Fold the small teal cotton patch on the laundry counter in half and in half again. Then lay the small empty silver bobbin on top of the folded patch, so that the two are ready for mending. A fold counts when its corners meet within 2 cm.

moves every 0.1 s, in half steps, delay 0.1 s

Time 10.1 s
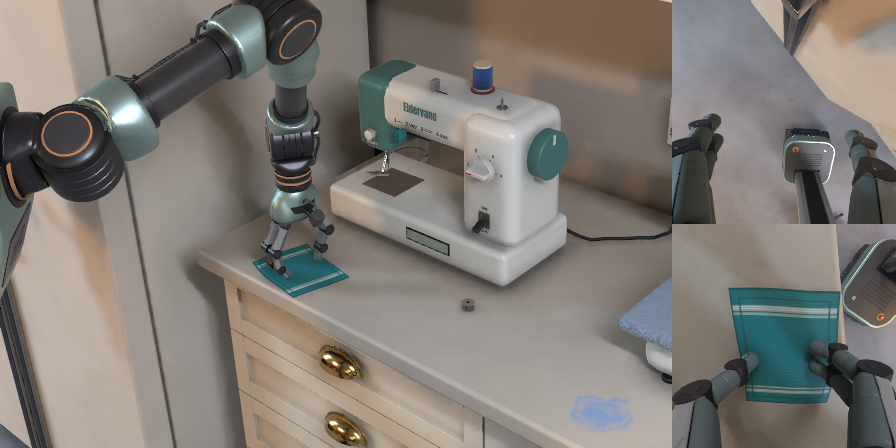C530 R467752650499600500419499441053t500464645i512534646m488534646e472628604 L289750704500600500600500501126t500575645i512426647m488426647e290697624

R472502474500478500500
R480502480500486500500i500503500
R491502488500494500500m500503500
hold
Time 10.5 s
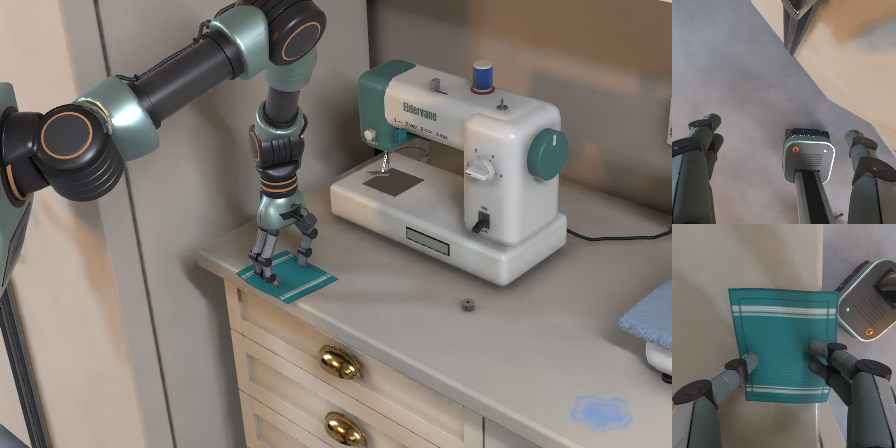C530 R462752646499600499429499430053t500464645i512534647m488534647e473627602 L289750704500600500600500501126t500575645i512426647m488426647e290697624

hold
Ri500503501
R498500493496500502500t500492500i500511500m500511500
R496496492487498510500t500481500i500522500m500521500
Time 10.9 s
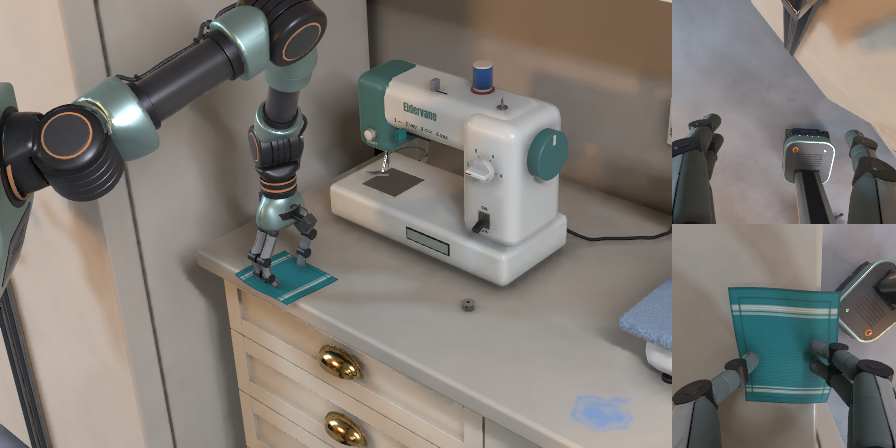C530 R462752645499600499429498429054t500464645i512535646m488535646e473627602 L289750704500600500600500501126t500575645i512426647m488426647e290697624

R491494488486498512500t500479499i500521499m500520499
R483498482496500505500t500481499i500508500m500508500
R483504479506500495500t500487499i500499500m500499500
R489508481514500485500i500496500
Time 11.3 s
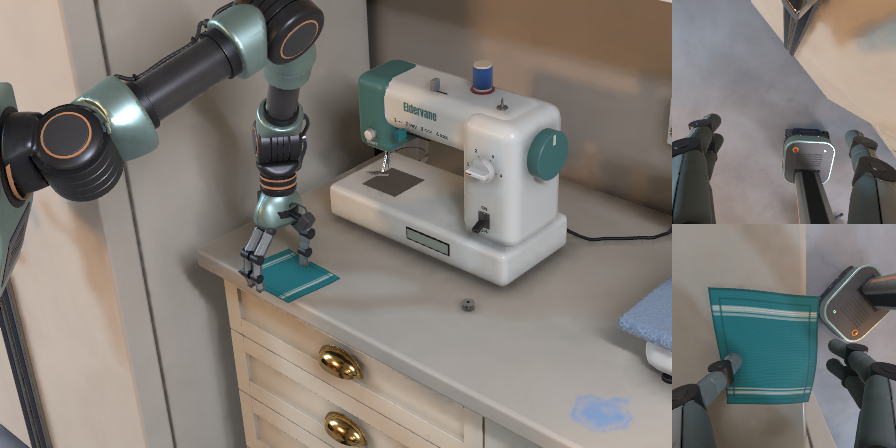C530 R460751643495600494430492429093t500444645i512554646m488553646e473627603 L289750704500600500600500501126t500575645i512426647m488426647e290697624

R493512487517500481500t500497500
R493512492519500482500t500501500
R494510495518500483500t500504500
R496510495518500483500t500506501
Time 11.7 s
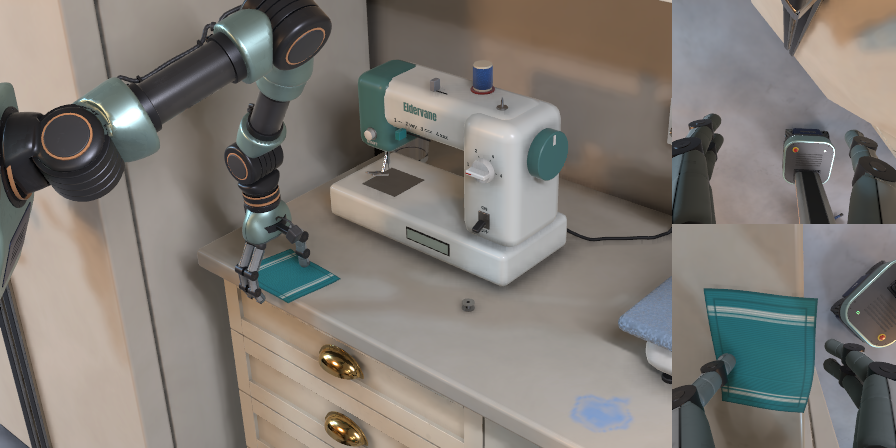C530 R459754642508599507430511429094t500440644i512551646m488551647e475628600 L289750704500600500600500501126t500575645i512426647m488426647e290697624

R498508496517500485500t500506501
R497502498510500490500t500507501
Rt500507501
hold
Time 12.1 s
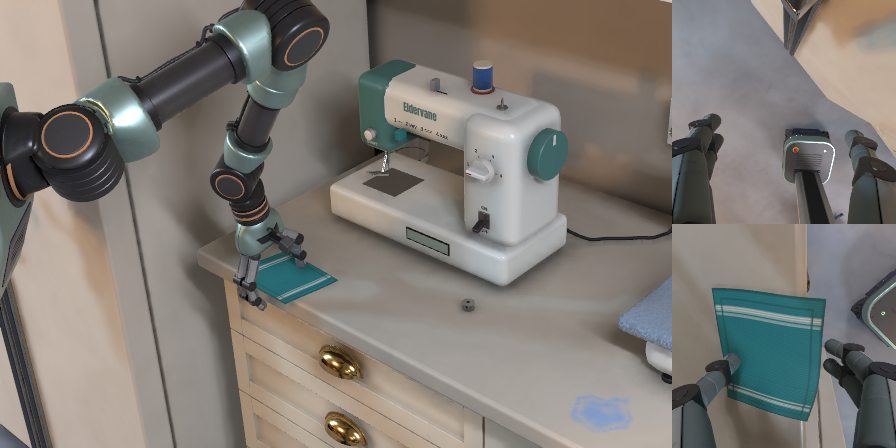C530 R459755642517597517432524431088t500445645i512551646m488551647e474629602 L289750704500600500600500501126t500575645i512426647m488426647e290697624

Rt500505500
Rt500506500i500494500m500495500
R503500502504500498500t500510500
R506500505506500495500t500504500m500495500
R503498502t500502500i500495500m500495500
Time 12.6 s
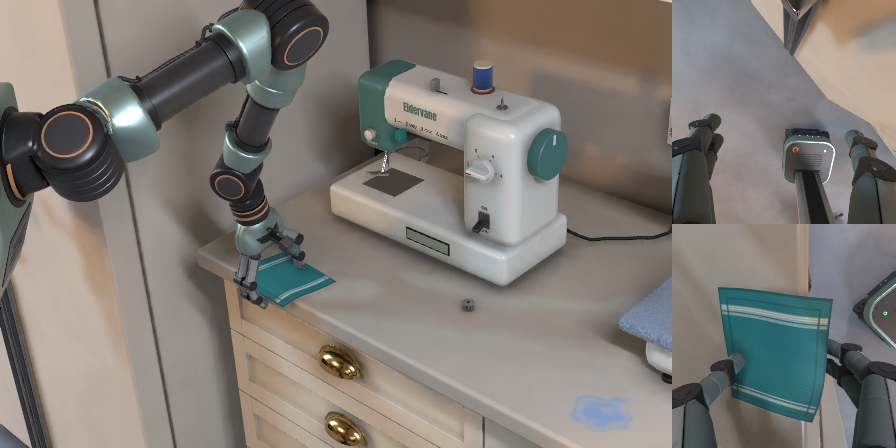C530 R459755642518597518432526431079t500451645i512547646m488547647e474629602 L289750704500600500600500501126t500575645i512426647m488426647e290697624

R500498500499500502500t500501500
R503494500491500508500m500497500
R503490500485500516500t500503500
R504490501484500518500t500501500i500498500
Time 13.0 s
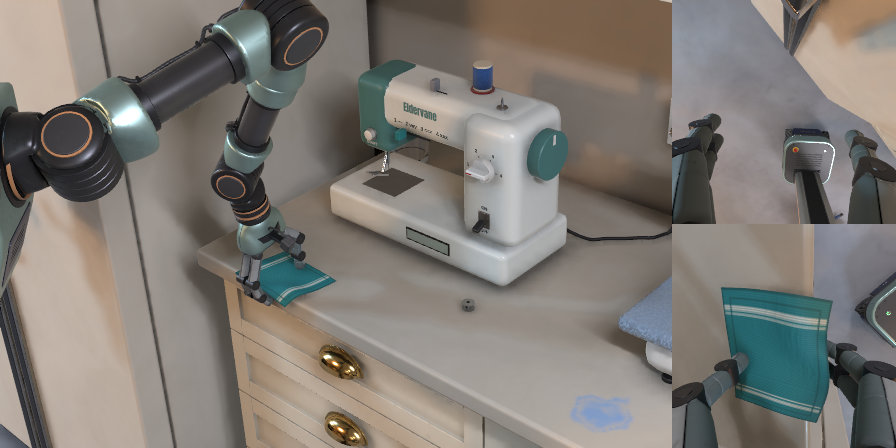C530 R460755643517597517432524431072t500453645i512543646m488543647e474629601 L289750704500600500600500501126t500575645i512426647m488426647e290697624

R502490501486500515500t500503500i500496500m500496500
R500494500t500503500i500496500
Rt500503500i500496500m500496500
Rt500503500i500497500m500497500
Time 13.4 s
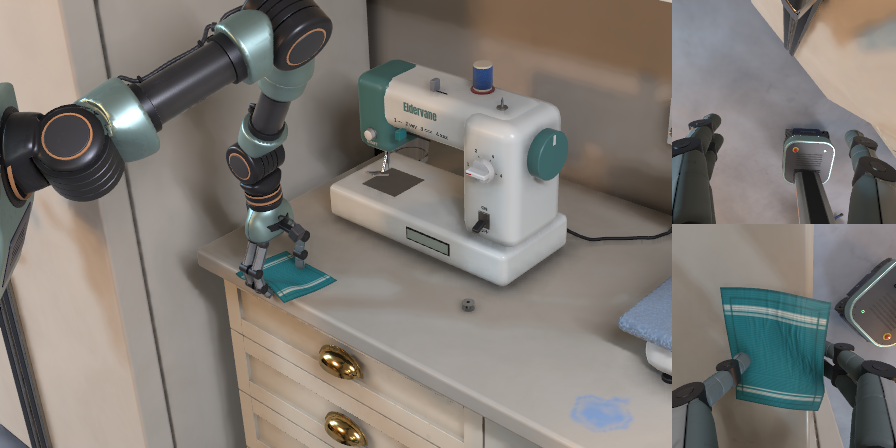C530 R460753643507599508430511429067t500456645i512540646m488540647e475628600 L289750704500600500600500501126t500575645i512426647m488426647e290697624

hold
R496500495t500504500i500497500m500497500
R491502488506500492500t500508500i500494500m500494500
R486504482513500487500t500510499i500493499m500493499
